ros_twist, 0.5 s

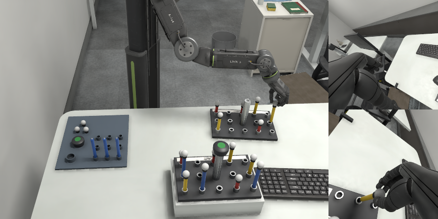R 616 -179 134, -7 -3 -100, 99 10 -8, 14, tips 13 25 104, 20 51 106, 5 52 105, -9 36 47, -18 35 42. L 565 -67 613, 0 0 -100, -100 0 0, 81, tips 13 10 103, 18 -89 104, 3 -90 105, -11 -90 102, -24 -88 86. Base. Camera 677 -1301 957, -35 68 -64, 89 46 1

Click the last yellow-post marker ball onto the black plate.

right_twist: {linear: {x: -0.005, y: 0.001, z: -0.004}, angular: {x: 0.00, y: 0.00, z: 0.00}}
right_gripper: {position: 0.000}
right_thumb: {thumb_x: 0.000, thumb_y: 0.000, thumb_z: 0.000}
right_index: {index_x: 0.000, index_y: 0.000, index_z: 0.000}
right_middle: {middle_x: 0.000, middle_y: 0.000, middle_z: 0.000}
right_ring: {ring_x: 0.000, ring_y: 0.000, ring_z: 0.000}
right_little: {little_x: 0.000, little_y: 0.000, little_z: 0.000}
left_twist: {linear: {x: 0.000, y: 0.000, z: 0.000}, angular: {x: 0.00, y: 0.00, z: 0.00}}
left_gripper: {position: 0.081}
left_thumb: {thumb_x: 0.000, thumb_y: 0.000, thumb_z: 0.000}
left_index: {index_x: 0.000, index_y: 0.000, index_z: 0.000}
left_middle: {middle_x: 0.000, middle_y: 0.000, middle_z: 0.000}
left_ring: {ring_x: 0.000, ring_y: 0.000, ring_z: 0.000}
left_little: {little_x: 0.000, little_y: 0.000, little_z: 0.000}
cmd_vel: {linear: {x: 0.000, y: 0.000}, angular: {z: 0.000}}
